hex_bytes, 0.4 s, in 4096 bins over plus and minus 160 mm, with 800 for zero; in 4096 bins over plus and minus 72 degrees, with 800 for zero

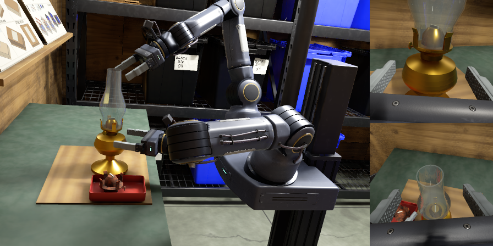R -168 221 1086, -74 56 -39, -46 0 89, 97. L -153 433 1064, -98 4 19, 19 0 98, 110. Camera 561, 3 32 95, 99 -11 0

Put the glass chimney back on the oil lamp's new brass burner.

8208035B280080080000085F7FE588800800800000
